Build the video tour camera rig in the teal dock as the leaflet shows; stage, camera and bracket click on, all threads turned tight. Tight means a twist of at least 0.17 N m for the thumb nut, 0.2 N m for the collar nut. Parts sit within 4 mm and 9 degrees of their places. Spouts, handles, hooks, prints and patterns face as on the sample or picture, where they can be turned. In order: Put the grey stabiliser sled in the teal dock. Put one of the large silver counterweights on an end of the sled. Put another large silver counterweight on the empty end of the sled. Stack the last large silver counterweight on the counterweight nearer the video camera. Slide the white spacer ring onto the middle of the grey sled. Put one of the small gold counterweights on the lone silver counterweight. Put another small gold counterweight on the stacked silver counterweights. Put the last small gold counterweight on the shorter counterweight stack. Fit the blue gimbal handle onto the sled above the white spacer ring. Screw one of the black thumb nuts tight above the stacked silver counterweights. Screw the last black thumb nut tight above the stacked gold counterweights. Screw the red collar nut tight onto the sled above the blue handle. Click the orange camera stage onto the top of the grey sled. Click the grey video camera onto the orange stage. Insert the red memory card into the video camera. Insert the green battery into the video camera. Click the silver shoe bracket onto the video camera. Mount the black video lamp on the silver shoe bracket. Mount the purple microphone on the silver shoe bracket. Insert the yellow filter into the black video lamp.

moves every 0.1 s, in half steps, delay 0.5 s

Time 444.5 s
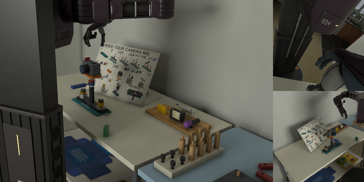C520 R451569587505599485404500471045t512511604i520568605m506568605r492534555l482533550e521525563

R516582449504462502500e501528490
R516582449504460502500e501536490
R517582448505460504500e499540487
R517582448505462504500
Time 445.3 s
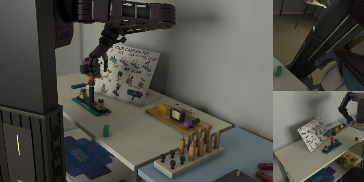C520 R457597568506600493429500430045t512511604i520568605m506568605r492534555l482533550e522534557

R516584449503462505500
R517588450503462505500
R518586452502464503500
R514576461502472503500
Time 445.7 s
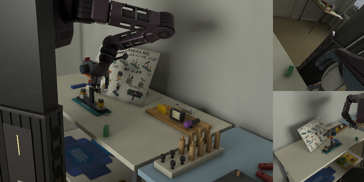C520 R461614558505600497450500414045t512511604i520568605m506568605r492534555l482533550e521542555

R508558474501482502500
R502532487500490500500
R500512496500496500500
R498500501
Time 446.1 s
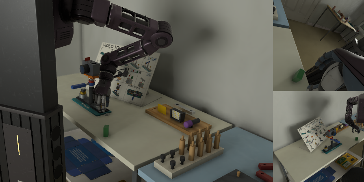C520 R464631548501600500474500404045t512511604i520568605m506568605r492534555l482533550e519551554

hold
hold
R497518502
R497534502498502501500t501501500i500499500m500499500e490522499
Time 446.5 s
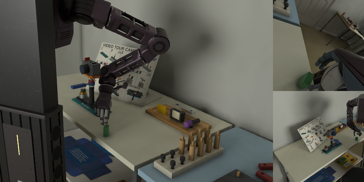C520 R466641543500600500485500401045t512511604i520568605m506568605r492534555l482533550e517558555

R496540500t501506500i499497500m500497500e487526498
R498530501t500503500i500496500m500496500
R498518501t500506499i500497500m500497499l500500499
Rt500499500i500500501m500499500l501500500
Rt500499500i500500501
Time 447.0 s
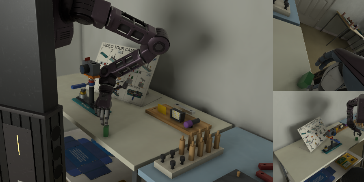C520 R466642543500600501485501401045t512511604i520568605m506568605r492534555l482533550e516558555

Rt500503500i500495500m500496500
Rt500504500m500495500
Ri500493499m500495500
Rt500503500i500494500m500495500
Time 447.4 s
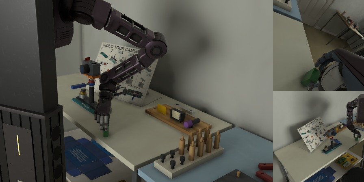C520 R466649543499600500484500401038t513515604i520565605m505565605r492534555l482533550e514562555

Rt500503500m500495500
Rt500499500i500501500m500495500
Rt500502500i500498500m500499500
Rt501509499i499495499m500497499r500500499l500500499
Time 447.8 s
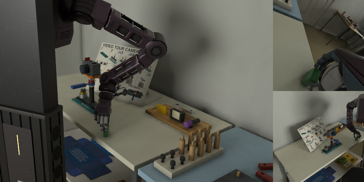C520 R466649543499600500484500401032t513517604i520561605m505562605r492534555l483533550e514562555

Rt501517496i499492498m499495497r500500497l500500498
Rt501517496i499492498m499493497
Rt501518495i499490497m500492497l501500498
Rr500500498l501500498
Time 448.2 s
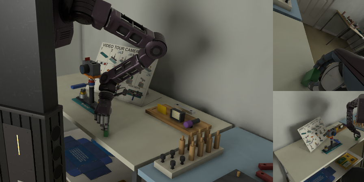C520 R466649543499600500484500401028t513518604i520557606m506557606r492534555l483533550e514562555

Rt502517496r500500498
Rr500500498l500500498
hold
Rr500500498l500500498
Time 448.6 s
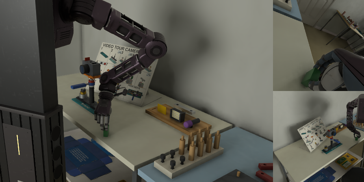C520 R466649543499600500484500401025t512519604i520557605m505557605r492534553l482533548e514562555

R500490500
R500474500
R498446501r500501498l500501499
R494416506499502498500
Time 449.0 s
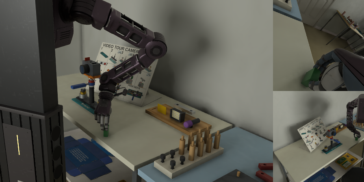C520 R466649543499600500484500401025t512519604i520556605m506557605r492534551l483533546e514562555

R493396516499504498500
R490388527500508500500
R486392543500512500500
R481396558500514500500e510440532
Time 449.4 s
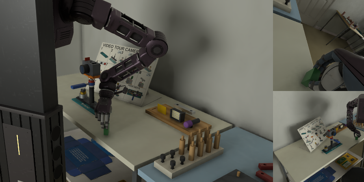C520 R466646543499600500485500401025t512519604i520556605m506557605r492534549l482533544e515561554

R477408574499518498500e504434561
R473420586497522499500e497434569
R469432596498526501500e489448563
R467440601500526500500e484450563
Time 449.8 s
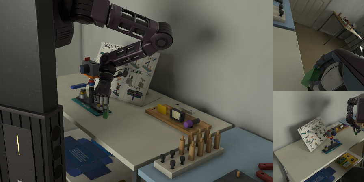C520 R465626547500600500481500402025t512519604i520556605m506557605r492535548l482534544e519552551

R468444603500528500500e482444562
R468444603500528500500e477450558
R467444604501528502500e479462550
R468444603501526502500e474458546
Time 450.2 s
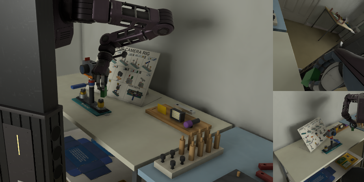C520 R461608562500600500469500405025t512519604i520556605m506557605r492535548l482534544e521540561

R468446603500528500500e471454548
R468448603500528500500e466458548
R465454605502530499500
R466464607502532499500
